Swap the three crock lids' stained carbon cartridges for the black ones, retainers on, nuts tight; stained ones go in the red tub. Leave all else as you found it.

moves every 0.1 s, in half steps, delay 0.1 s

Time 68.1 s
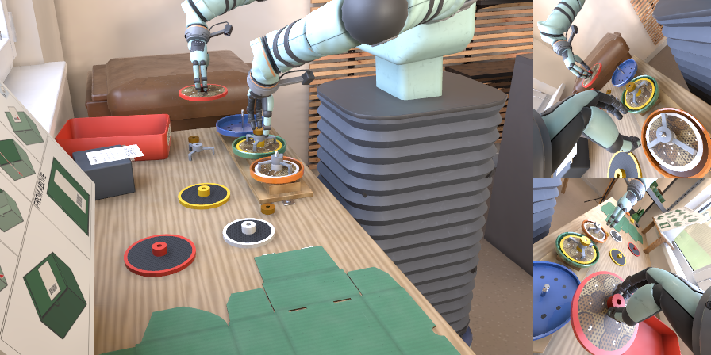C524 R453587590501600500494500400018t513523604i521553606m505554605e494533674 L494592527500600500535500406042t512488604i520434605m506434605e538522445

R402512479500522504500 L496498598501536502500
R404516478499522503500 L494504594502536499500
R407522479501522502500 L496512581502538499500
R411528478501522504500 L498516563501536502500
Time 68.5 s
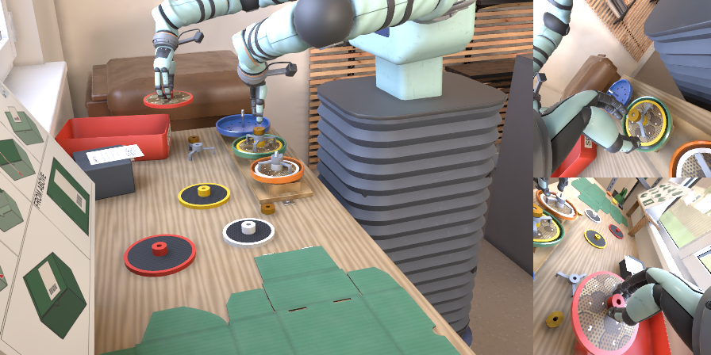C524 R431591585501600500478500403018t513523604i521553606m505554605e486539662 L492593549501600500507500400042t512488604i520434605m506434605e522526460

R427530480501522504500 L499516539501526502500
R443528485501522504500 L503516518503514501500
R464526490501516502500 L504510505501522502500
R483522496501508502500 L503502501500542500500
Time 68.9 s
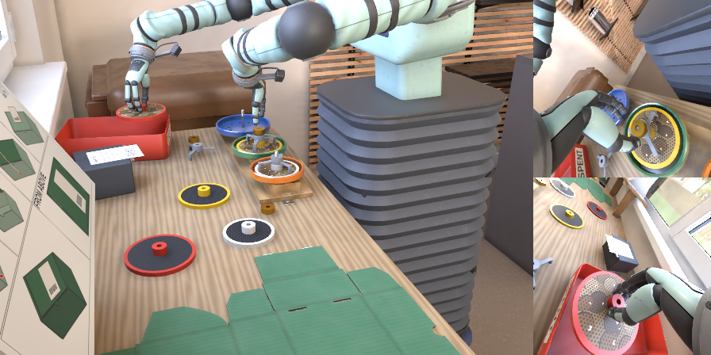C524 R415598582501600500462500407018t513523604i521553606m505554605e480543649 L492597557500600500488500401042t512488604i520434605m506434605e516532470

R495514498501504502500 L502498499500564500500
L502498499500582500500
R504498500501500502500t504522493 L502498499500590500500
L502498499501592502500
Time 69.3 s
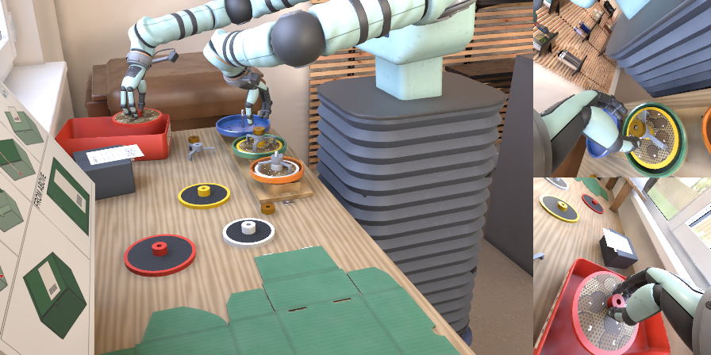C524 R414600581501600500460500408018t513523604i521553606m505554605e479545645 L492598557501600500439501421042t512488604i520434605m506434605e513537478

R504496499 L502496499499594503500
L504496499498594501500
L504496499498592501500e482482584
L501498497499592503500
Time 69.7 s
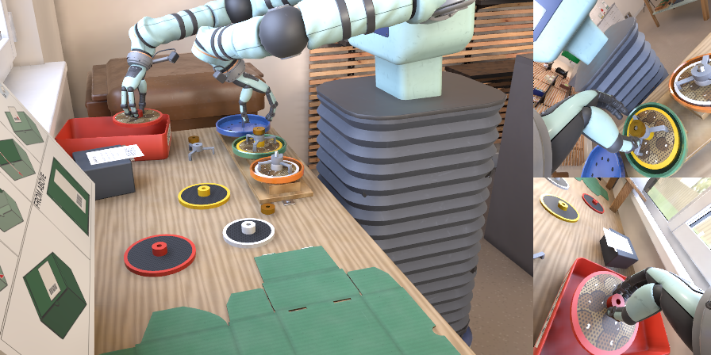C524 R414601581500600500460500408018t514523605i521553606m505553605e479545646 L492597557501600501402501481042t512488604i520434605m506434605e508537495

L501498497499594503500
L502498499499592503500
Rt501522492i497486495m500492496 L501496497499578503500
L503496497499560503500
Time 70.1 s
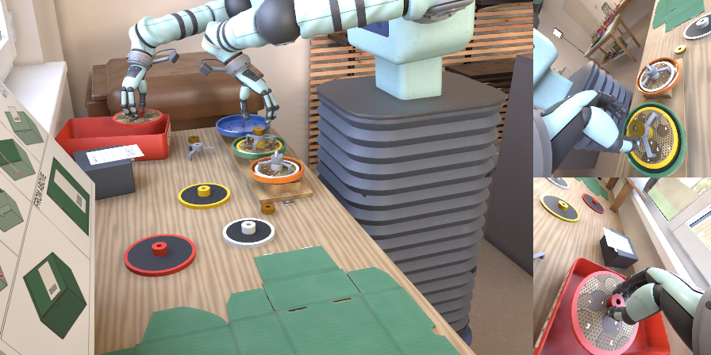C524 R414601581500600500460500408018t514523605i521553606m505553605e479545646 L492598557501600501413500549042t512488604i520434605m506434605e506534509

L503496497499534503500
L502498499498512501500
R502496499
hold
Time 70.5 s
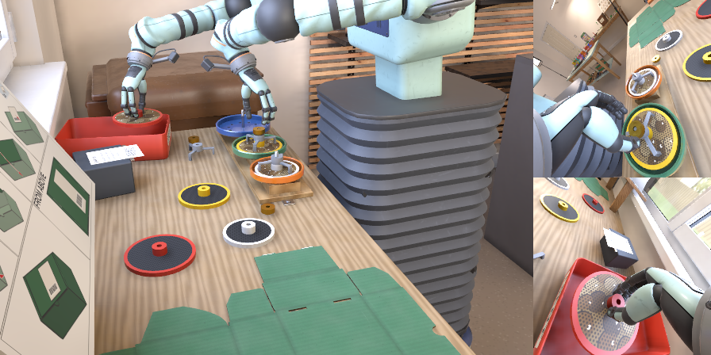C524 R414601581500600500460500408018t513523605i521553606m505553605e479545646 L492597557501600500426500567042t512488604i520434605m506434605e506533513

hold
L503496497
hold
R503494497
hold
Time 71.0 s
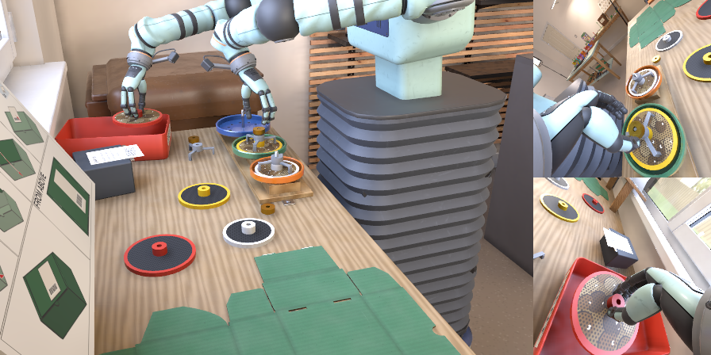C524 R414601581500600500460500408018t513523605i521553606m505553605e479545646 L492597557500600500426500567042t512488604i520434605m506434605e506533513

R504494499
hold
R504496499
L504502499
L504510499
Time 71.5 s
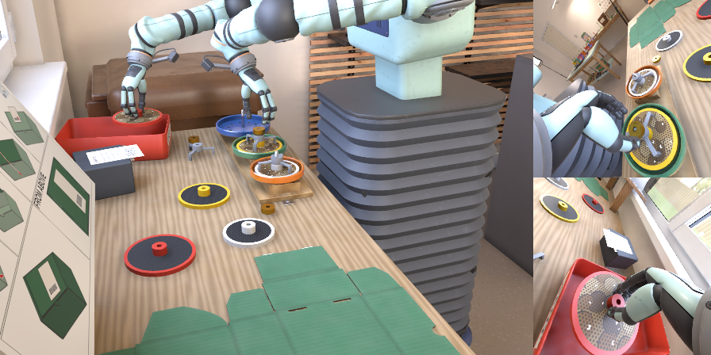C524 R414600581500600500460500408018t513523605i521553606m505553605e479545646 L492597557500600500426500567042t512488604i520434605m506434605e506533513

L504518499
L504522500
L504522500t500495500i500504500m500505500
L506518498i500505500
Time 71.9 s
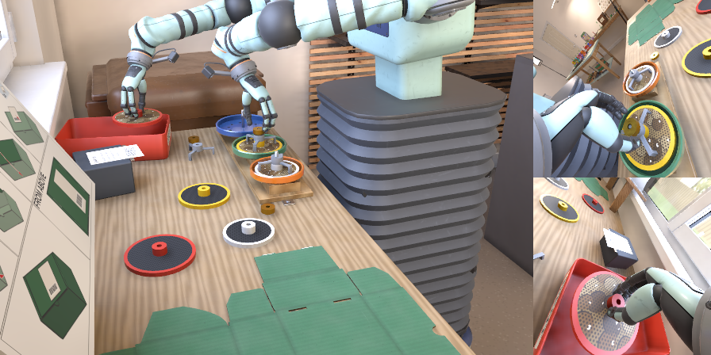C524 R414600581500600500460500408018t513523605i521553606m505553605e479545646 L492602557500600500426500567042t512488604i520434605m506434605e507536513

L504510499t500495500m500505500
Lt500496500i500505500m500505500
Lt500496500i500504500m500505500
Lt500496500i500504500m500505500
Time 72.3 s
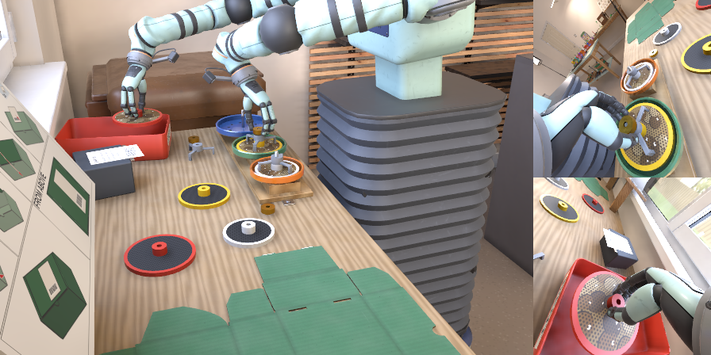C524 R414600581500600500460500408018t513523605i521553606m505553605e479545646 L492605557500600500426500567030t513483604i520440605m506440605e508539514

L501498497t500496500i500504500
Lt500496500i500504500m500500499
Lt500498500i500501500m500503499
Lt501489498i499504499m499507498
Lt502482495i499508498m499511497
Lt502479493i499510497m499512496
Lt502478493i499511497m500513495
R504502499 L504496499501496502500
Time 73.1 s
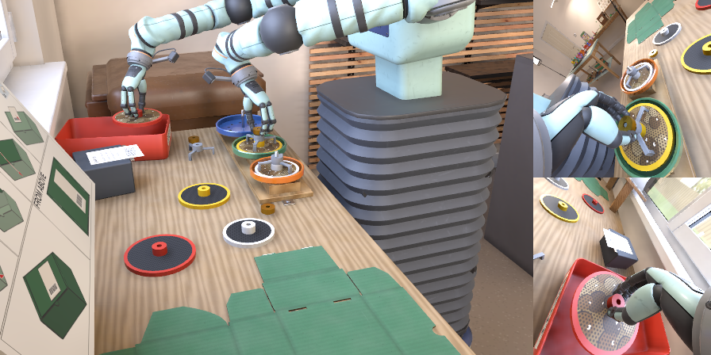C524 R414600581500600500460500408018t513523605i521553606m505553605e479545646 L492605557500600500426500567023t513478604i520443605m505443606e508539514

R501516497500502500500 L504496499501486502500t501484495i499508498m500511496
R499532496500504500500 L504498499500470500500t501485496i498507498m500510497
R499546496500508500500 L504498499500452500500
R500554496500510500500 L503496501500436500500
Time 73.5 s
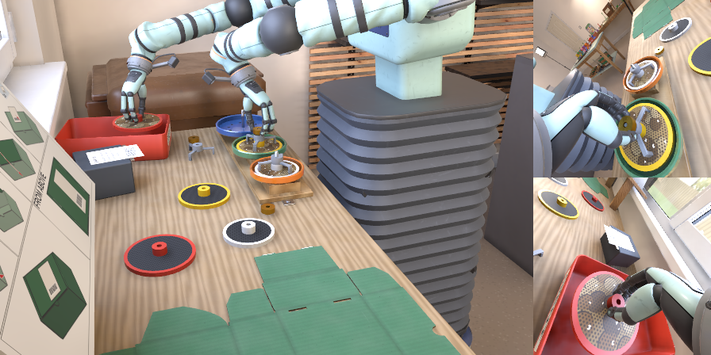C524 R413605581500600500459500409018t513523605i521553606m505553605e480547644 L492605557500600500418500557023t513479605i520444605m506443605e508539513

R501554497501510502500 L502496499500418500500
R504546499501508502500 L504498499502406499500
R504532499500506500500 L504498499502402499500t502482495i499508498m499511496
R504518499t501514496i498491497m500495498 L502498499500402500500t502481494
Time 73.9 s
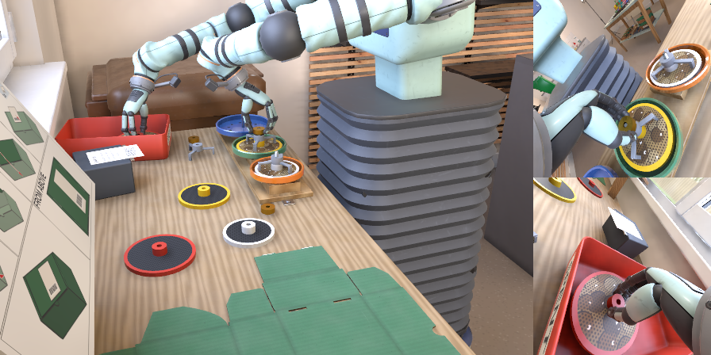C524 R413617580500600500452500412018t513523605i521553606m505553605e481554640 L492605557500600500400500501023t513479605i520444605m506443606e508541503

R504508499t500502500i500499500m500499500 L502498499500402500500t502479493i499509497m499512495e519510418
Rt500499500i500501500m500501500 L502496499500402500500t502478492i499510497m499513495
Rt500499500i500502500m500502500 L502496499501402502500t502478493
Rt500499500i500502500m500502500 L501498497503402501500
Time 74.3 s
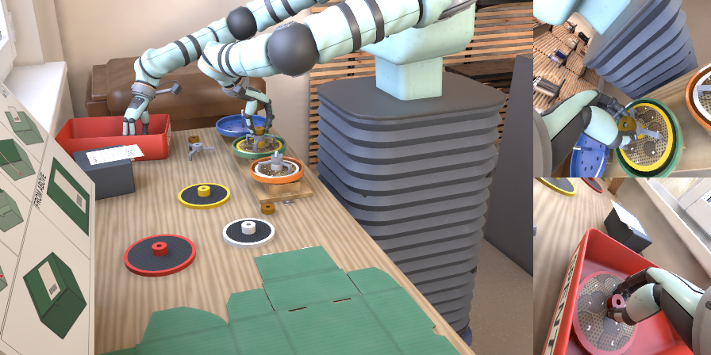C524 R413621580501600500451500413020t513521605i521554606m505554605e481555639 L493605557500600499428499431022t513478604i520444605m505443606e512543485

Rt500498500i500502500m500503500 L501498497503402501500
R503492501t500493499i500509499m500507500 L501498497500402500500
R502480499i499508499m500507500e495484504 L503498497500404500500
R502466499t500496499i499506499e493478509 L504498499500406500500
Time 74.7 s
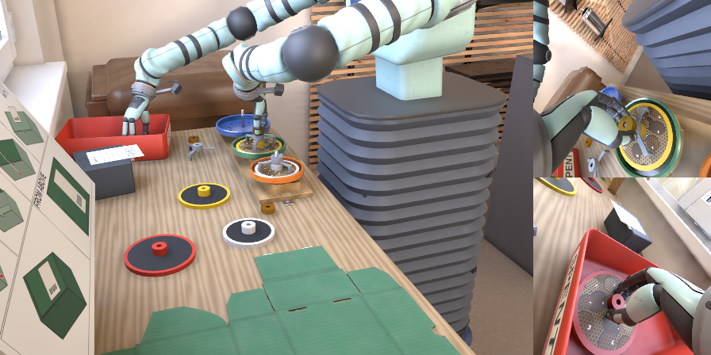C524 R413620580501600500451500413027t513519605i521558606m505558605e482555639 L492605557500600499495499400022t513478604i520444605m505443606e518541471

R502456499t500499500 L504498500500406500500
R504452499 L504498500501402502500
R504460499 L502498499501400502500
R504472499i500499500 L502498499499400503500
